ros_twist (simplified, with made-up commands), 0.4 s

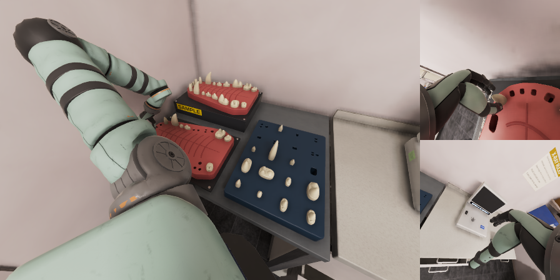R 429 -172 489, 0 0 -100, 100 0 0, 81, tips 13 -10 103, 18 89 104, 3 90 105. L 69 645 42, 0 0 -100, 98 -22 0, 29, tips 13 -18 104, 20 -59 105, 5 -60 105. Base. Head 58 44. Camera 67 72 469, 33 62 -71, 85 -52 -5

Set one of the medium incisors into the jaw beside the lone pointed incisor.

right_twist: {linear: {x: -0.001, y: 0.000, z: 0.000}, angular: {x: 0.00, y: 0.00, z: 0.00}}
right_gripper: {position: 0.081}
right_thumb: {thumb_x: 0.000, thumb_y: 0.000, thumb_z: 0.000}
right_index: {index_x: 0.000, index_y: 0.000, index_z: 0.000}
right_middle: {middle_x: 0.000, middle_y: 0.000, middle_z: 0.000}
left_twist: {linear: {x: 0.119, y: -0.067, z: 0.058}, angular: {x: 0.01, y: 0.00, z: 0.52}}
left_gripper: {position: 0.029}
left_thumb: {thumb_x: 0.000, thumb_y: 0.000, thumb_z: 0.000}
left_index: {index_x: 0.000, index_y: 0.000, index_z: 0.000}
left_middle: {middle_x: 0.000, middle_y: 0.000, middle_z: 0.000}
cmd_vel: {linear: {x: 0.000, y: 0.000}, angular: {z: 0.000}}
head: {pan: 0.00, tilt: 0.00}
